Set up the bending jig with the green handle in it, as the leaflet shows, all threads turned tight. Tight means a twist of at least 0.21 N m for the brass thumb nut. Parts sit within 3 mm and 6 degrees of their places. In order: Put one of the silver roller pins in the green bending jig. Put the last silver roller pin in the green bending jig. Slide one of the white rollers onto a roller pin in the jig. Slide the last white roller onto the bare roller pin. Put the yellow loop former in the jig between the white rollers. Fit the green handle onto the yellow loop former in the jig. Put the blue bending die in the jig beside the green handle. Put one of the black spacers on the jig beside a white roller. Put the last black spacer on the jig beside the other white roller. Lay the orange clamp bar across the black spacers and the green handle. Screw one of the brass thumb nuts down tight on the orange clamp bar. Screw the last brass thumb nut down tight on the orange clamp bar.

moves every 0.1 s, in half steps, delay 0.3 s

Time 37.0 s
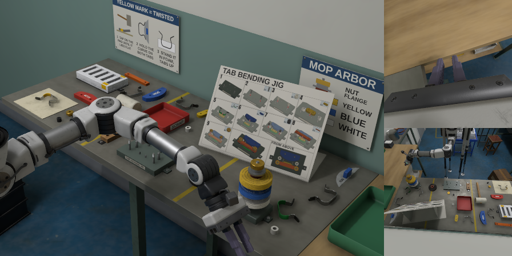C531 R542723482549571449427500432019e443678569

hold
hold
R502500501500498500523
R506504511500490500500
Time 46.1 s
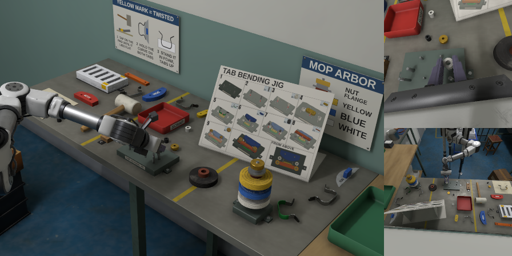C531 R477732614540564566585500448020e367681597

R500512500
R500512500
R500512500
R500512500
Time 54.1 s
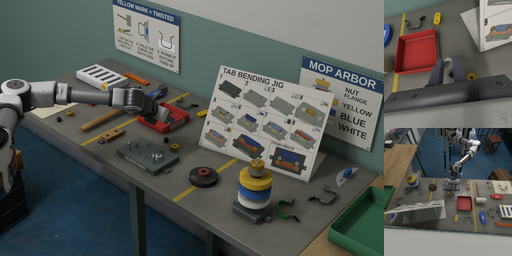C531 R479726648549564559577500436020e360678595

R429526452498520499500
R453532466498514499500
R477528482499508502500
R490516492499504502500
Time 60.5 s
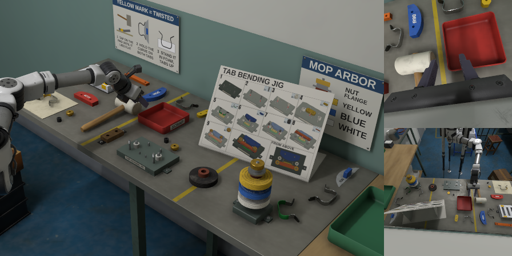C531 R455729686540577550579500438048e365677596

R502502501 B559480499
B563479499
B564478500
B563479500
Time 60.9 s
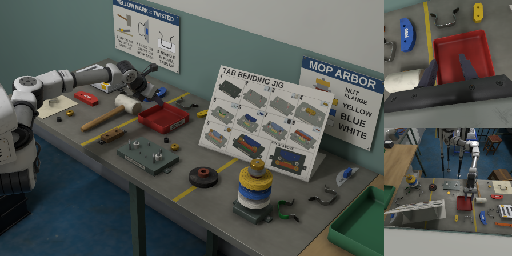C531 R474729691540577550578500438048e384677601

B558480500
B550483500
B539487500
B526491500
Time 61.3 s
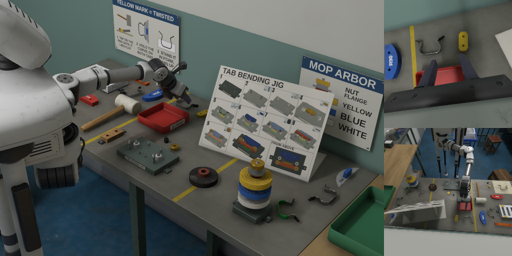C531 R501729697540577550578500438048e410677608

B512496499
hold
hold
hold
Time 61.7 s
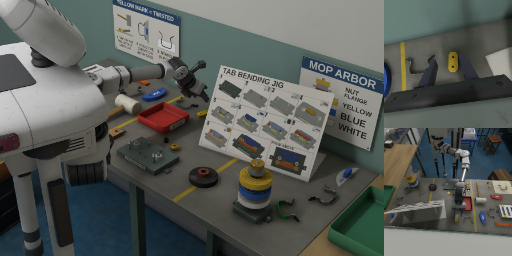C531 R513730700540577550578500438048e423677611

hold
hold
hold
R500526500
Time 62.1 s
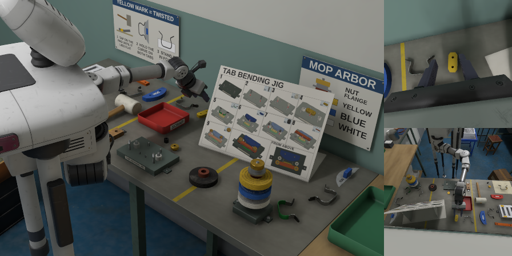C531 R512729700540577550578500438048e422677611

R500552500
R500564500
R500554500
R500532500
hold
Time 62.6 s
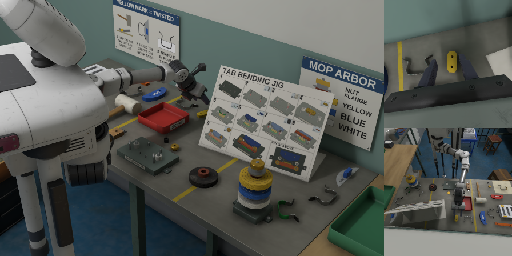C531 R513736700540577550578500438048e423681611

R500500500
hold
hold
R505504504500506500500
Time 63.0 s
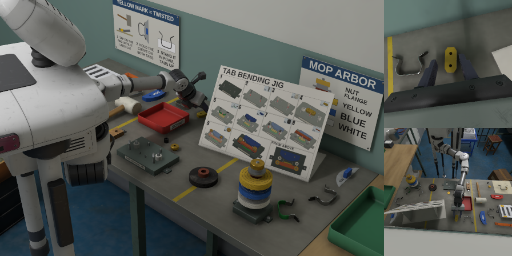C531 R513741700540577550578500438048e423683611

R510510506500514500500
R514518508500520500500
R515520506500524500500
R511520505502522501500
R507516503503518499500
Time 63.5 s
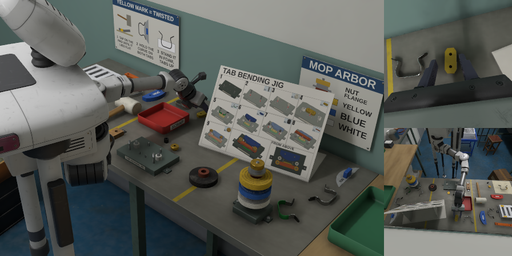C531 R514743701543577548575500433048e424686611

R504510502501510498500
R502504501500504500500
hold
R500500500500500500460
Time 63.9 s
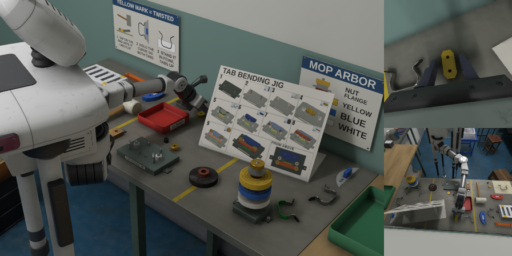C531 R516746702549576542564500424048e426691612

R500500500500500500460
R500500500500500500460
hold
R500500500500500500460
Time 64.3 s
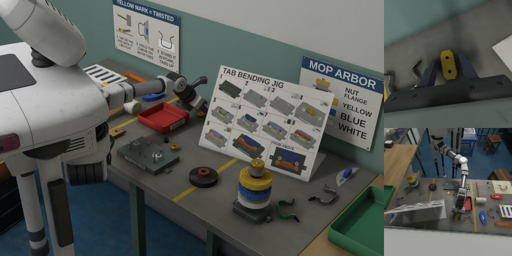C531 R516747702550576541564500423048e426691612

hold
hold
hold
hold
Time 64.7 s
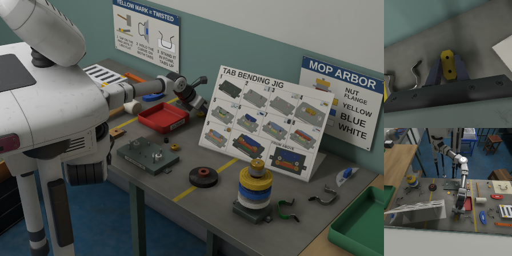C531 R516747702550576541564500423027e426691612

hold
R498478499500494500500
R494456498500486500500
R488430487500474500500
R475424471500464500500
R461430447498456499500
R447444429498450499500
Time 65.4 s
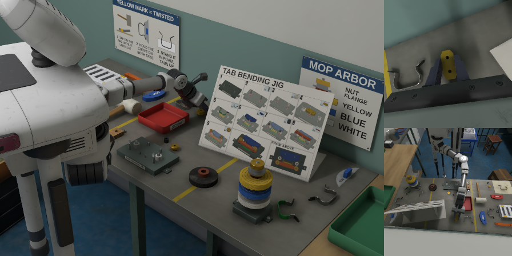C531 R515739701545577546571500429027e424685611

R438462414498448499500
R434476407500448500500
R433490404497448501500
R433498404497446501500e464484483
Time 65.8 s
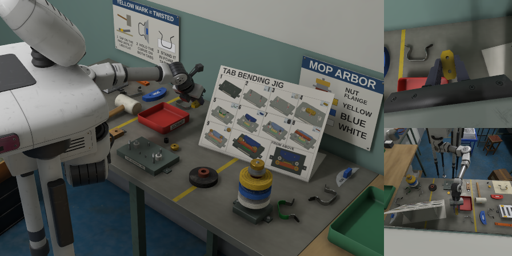C531 R506727688529576558590500456027e414666607

R433500404497446501500e467496486
R432500401500446500500e472498489
R433500399500448500500e477506493
R433500399500448500500e480514496
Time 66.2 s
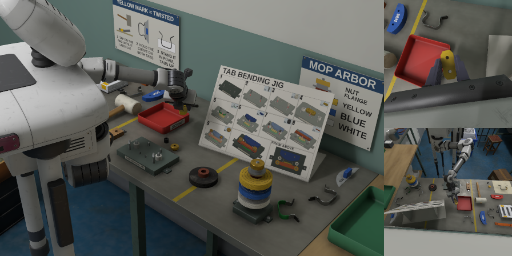C531 R492726669506576564600500490027e406660603

R433502399497446501500e488506497
R433504399497446501500e495494496
R434506398497446501500e499492497
R434512398497446501500e504484495
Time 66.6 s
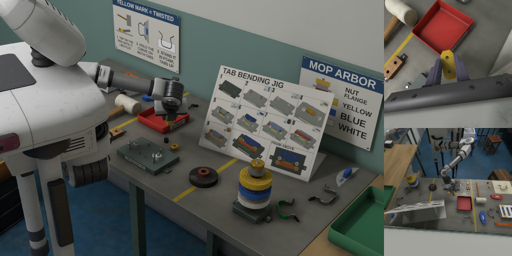C531 R479726649484576563597499525027e401661601

R437522401497448501500e507488499
R442532410499450502500
R458538433499460502500
R476540458497470501500
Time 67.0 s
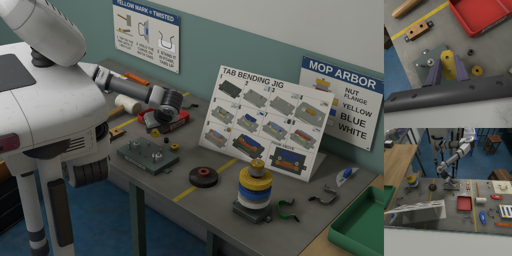C531 R466728629463576553582499558027e401658600

R490530481498482499500
R497516492
R499504497500498500500
hold
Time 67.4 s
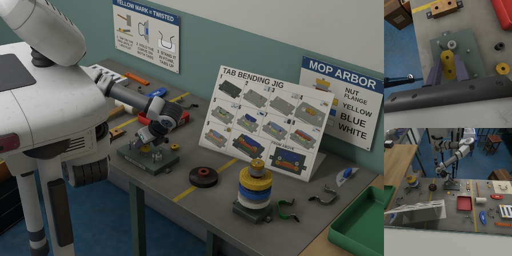C531 R460735619452576543567500574027e403662602

hold
hold
R501500498500498500500
R502504494
R503508493500498500500
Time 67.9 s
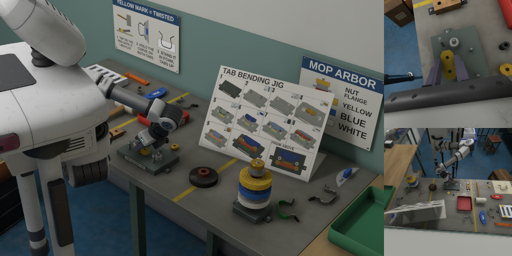C531 R460736619452576543566500575027e403663602

R502510496
R501510498
R500510500e506494500
R500510500e512482498
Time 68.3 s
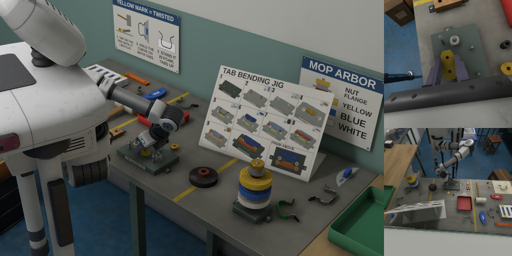C531 R460737618451576542566500576027e404664603

R500510500e512480498
R500510500e509488499
R500510500e506496500
R500508500e504500502
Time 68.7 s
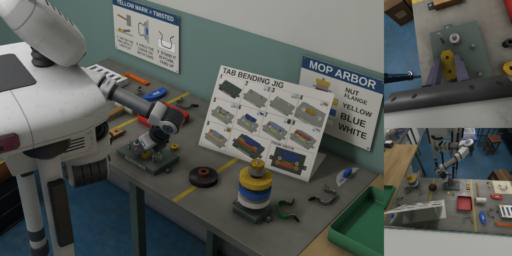C531 R460739618451576542566500576027e406661603

R500506500
hold
hold
R500500500500500500500
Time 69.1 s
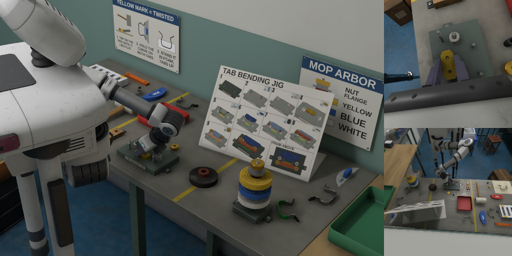C531 R460741618451576543566500575027e407661603

hold
hold
hold
R500500500500500500510
R500500500500500500509
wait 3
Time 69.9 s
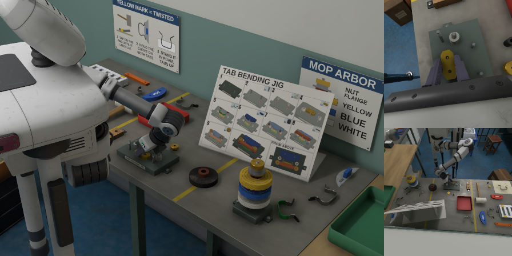C531 R460741618451576543566500575031e407661603

R500492500
R500478500498500499500
R502460501497506497500
R506446500496516494540
R521430502492530493540
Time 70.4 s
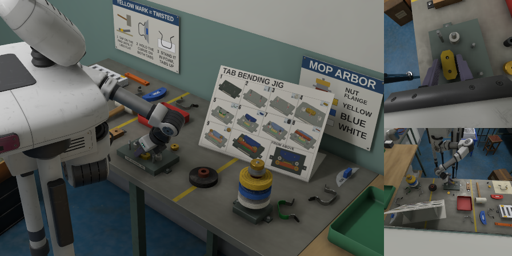C531 R461740618451576543566500575036e406660603

R542416504489540491540e466474473
R567418505487544490540e479508494
R587430505485546490540e504520510
R604450503484546491539e532516522
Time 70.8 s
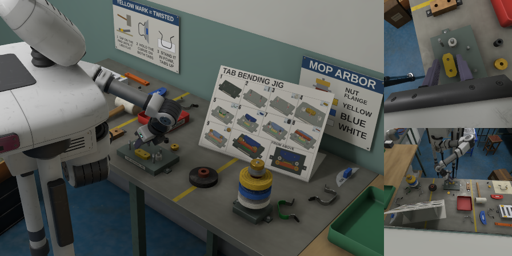C531 R463728618460580546576500566036e400653597

R615464503483546493500e553510528
R620482501483546493500
R623492500483546495500
R623500496483546495500
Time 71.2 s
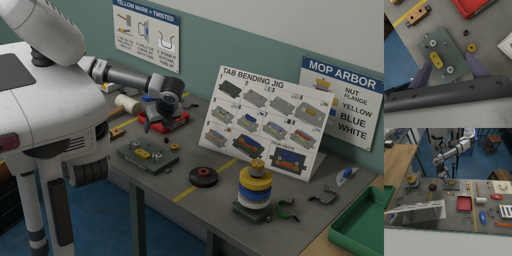C531 R481715619480587546592500539089e405656601

R620502490482546497500
R619502483483548500500
R617500476483548500500
R615502467482546501500
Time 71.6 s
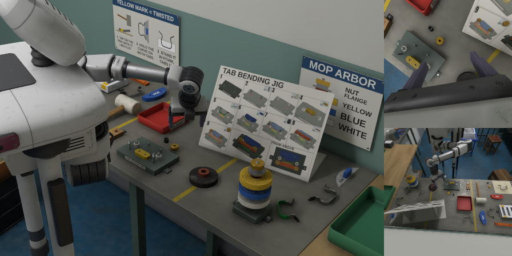C531 R505713619496592538600500508092e420660607

R610502456482546501500
R604502445483546504500e593506499
R599500437484546507500
R592498427486546507500
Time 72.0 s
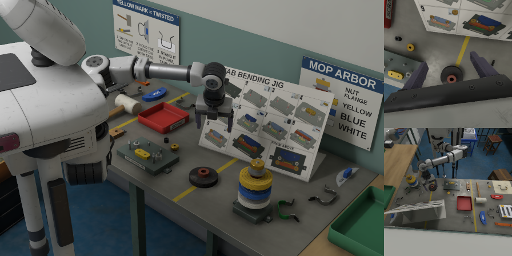C531 R528713613506597525597501476092e438664609

R585500418485546509500
R576500412485546509500
R570500407485546509500
R563502403487546512500
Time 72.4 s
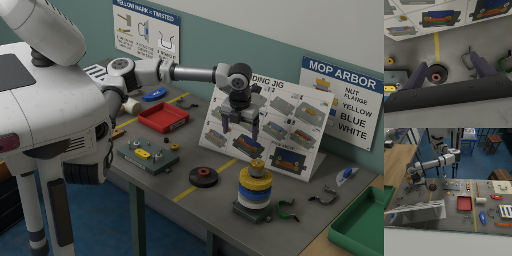C531 R548713600507599513584501446092e458665607

R558504400488546513500
R556512400490546513500
R554524403492546514500
R549542410493546517500
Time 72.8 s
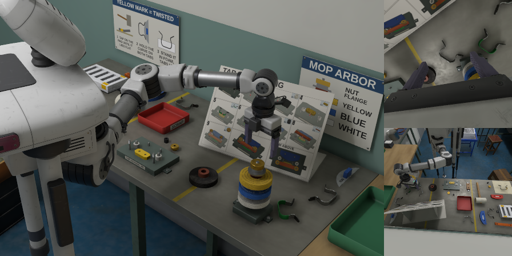C531 R562714581501600501563500422092e476667600

R545562421493546517500
R534580438495546517500
R524594456496544516500
R512590475498540514500
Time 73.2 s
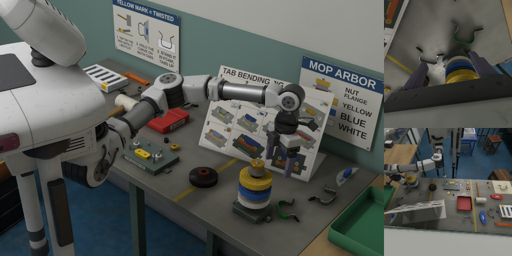C531 R572719563490599497535500406092e494671590

R505576489499532513500
R501548498500520506500
R500522500
R500504500500502500500
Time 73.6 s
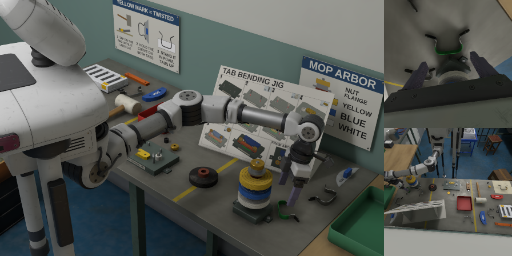C531 R576737555478598499506500400092e504680582

hold
R500500500
hold
Re499472497
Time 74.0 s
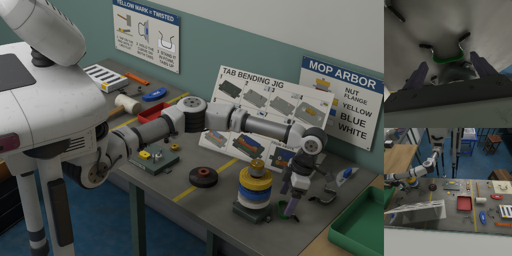C531 R576742554476597500499500400092e505682581

Re499448493
Re499432487
R500500500e503438482
R499500502e503438477
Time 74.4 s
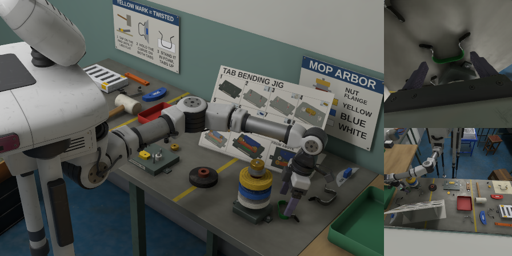C531 R576742554476597500499500400092e505677580

Re504440474
Re504442469
Re504456474
hold
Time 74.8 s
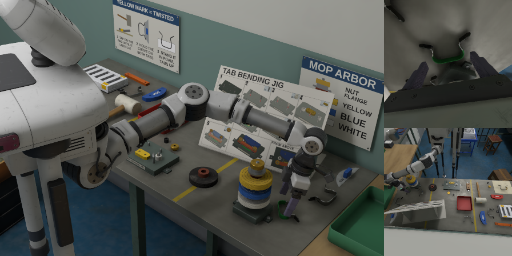C531 R576742554476597500499500400092e505665576

hold
hold
R498514499e499514508
R497526497e501528513
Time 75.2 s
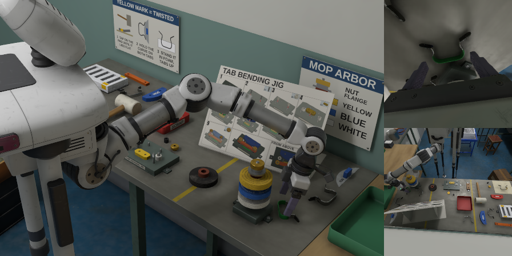C531 R576741554476597500499500400092e506659573

R497530497e502528512
R498524499e501520507
R500514500
hold
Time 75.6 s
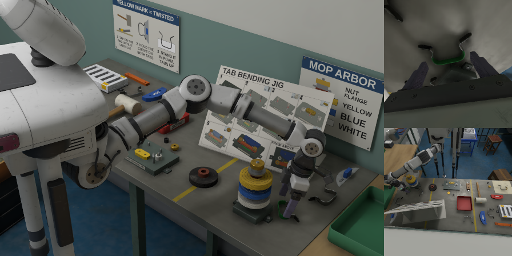C531 R576745554476597500499500400092e506663574

hold
R500500500500500500460
R500500500500500500460
R500500500500500500460
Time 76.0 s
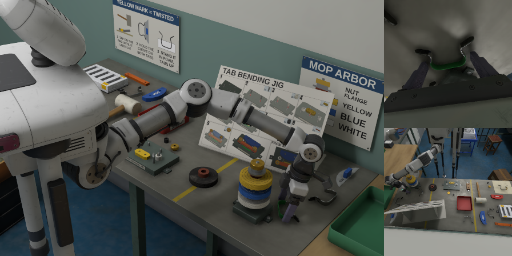C531 R576747554476597500499500400092e506664575

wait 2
R500500500500500500460
R500500500500500500490
R500500500500500500490
R500500500500500500490
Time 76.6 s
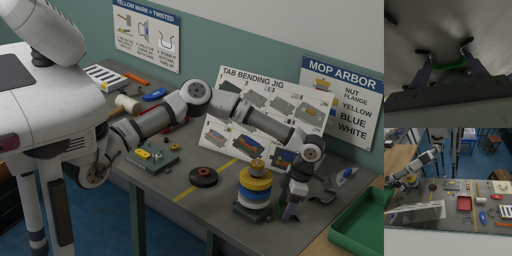C531 R576747554476597500499500400074e506664575

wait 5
R500470500
R500440500
R500410500
R500400500e487468501
R500392500e487468499
R500392500e490466494
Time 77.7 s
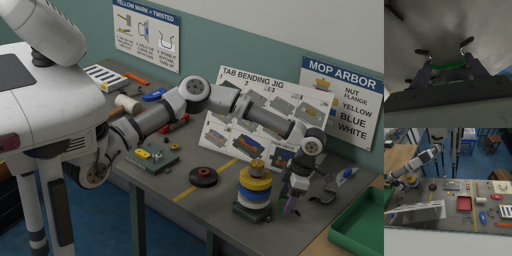C531 R576737554476597500499500400074e505660574

R500392500
R501392498
R501394498
R500400500
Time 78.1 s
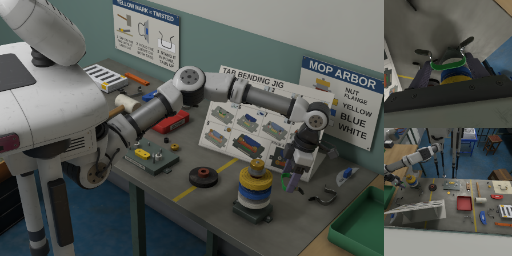C531 R576716554476597500499500400074e502652574

R500414500
R500434500502500501500
R500464500
hold
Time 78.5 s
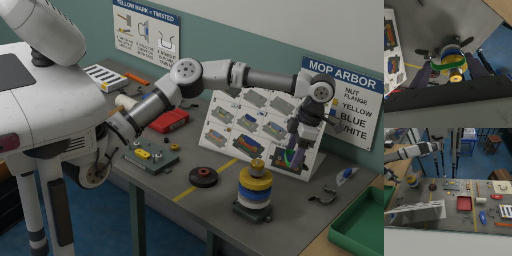C531 R576696554476597500499500400074e501645569

hold
hold
hold
hold
B498503502
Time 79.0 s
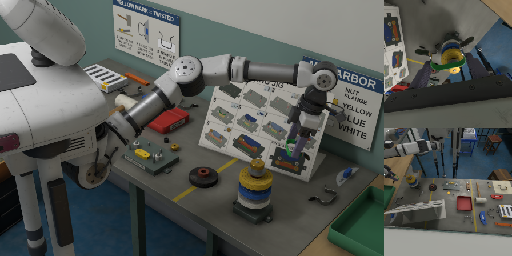C531 R576691554476597501499500400074e502644568

B496508505
B492514508
B489520512
B486526515
B483531518
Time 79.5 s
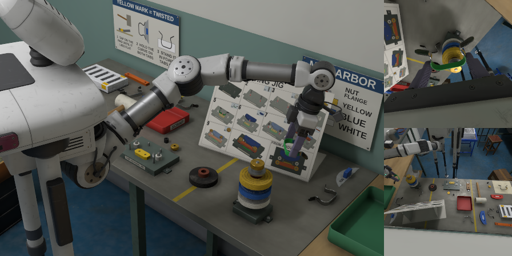C531 R572691557475597500500500400074e498644570

B481535520
B479539523
B477542524
B475544526
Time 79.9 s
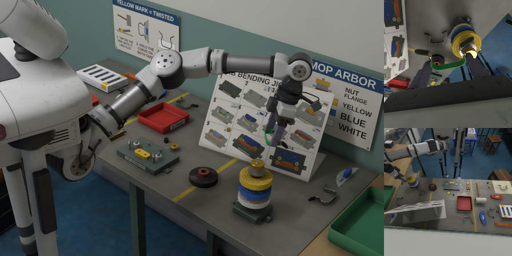C531 R557691572475597499505500400074e482644582

B474544526
B475545527
B475545526
B476544526
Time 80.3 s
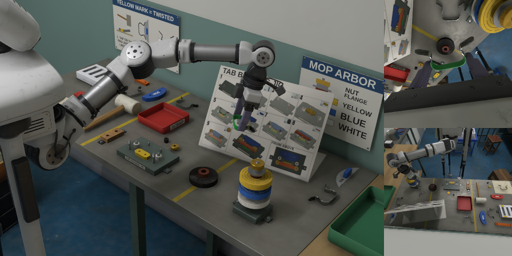C531 R533691593476597497512500401074e458644598

B477541525
R501498498 B478538523
B480535521
B483531518
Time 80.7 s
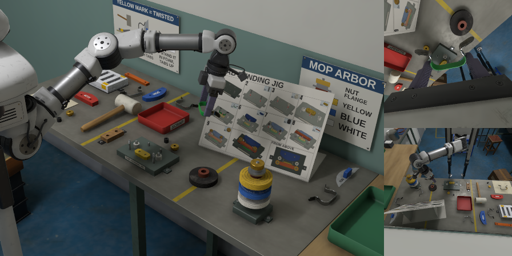C531 R507691613476597496519500402074e432644612

B486526515
B489521512
B492515509
B495509505
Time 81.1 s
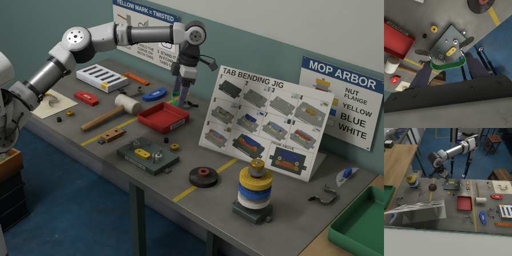C531 R488691626476597494524500403074e413644621

hold
hold
hold
hold
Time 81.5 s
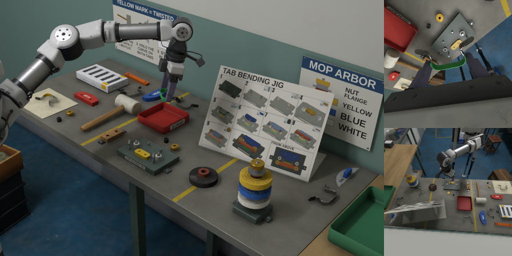C531 R481691630476597494526500403074e406644623

hold
R485526490500490500500
R468556478500478500500e458516541
R450584469500468500500e440534562
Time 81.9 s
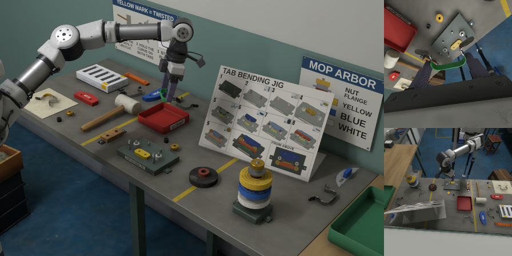C531 R482691630476597494526500403074e406644623

R444594467498464499500e440544564
R443602464498460499500e439550560
R447604466498460499500e444554553
R453604468498460499500e450548543
